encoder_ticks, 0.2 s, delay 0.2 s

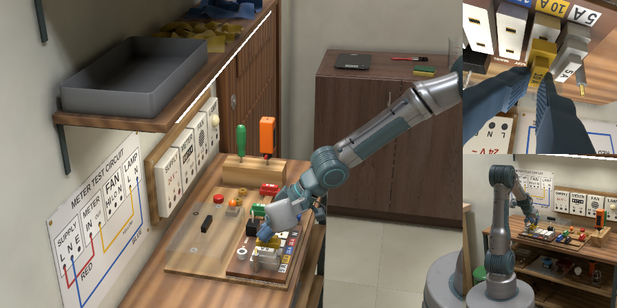R joints 5 7 121 -16 14 30, 588 -66 100, 60 -12 -79, 33 94 11, 13. Torso joints 26. Base. Camera 740 1211 984, -5 -89 -45, -100 8 -4
2106,2130,3430,1869,2206,2390,13,26,0,0,2048

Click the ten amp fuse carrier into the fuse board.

2109,2136,3437,1879,2189,2379,0,26,0,0,2048
